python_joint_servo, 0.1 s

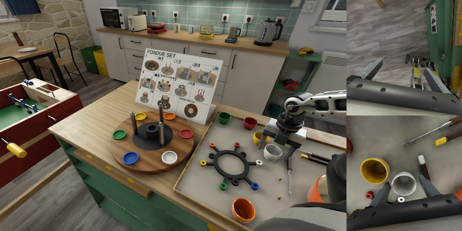R joints 60 106 -94 97 -86 57 63, 231 -577 37, 0 0 -100, -96 -29 0, 76. L joints 117 78 -94 121 -73 106 -135, 330 330 286, 0 0 -100, 0 -100 0, 110. Torso joints 439. Base. Head -34 37. Camera 112 -49 506, 66 -45 -61, -56 -83 0
right.servo_j([1.047, 1.845, -1.634, 1.695, -1.493, 0.990, 1.097])
right.gripper.move(0.076)
left.servo_j([2.041, 1.368, -1.635, 2.110, -1.278, 1.858, -2.358])
left.gripper.move(0.110)
torso.move(0.439)
base.move(0.000, 0.000, 0.000)
head.move(-0.599, 0.651)

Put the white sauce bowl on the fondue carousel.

right.servo_j([1.049, 1.847, -1.637, 1.691, -1.480, 0.986, 1.084])
right.gripper.move(0.036)
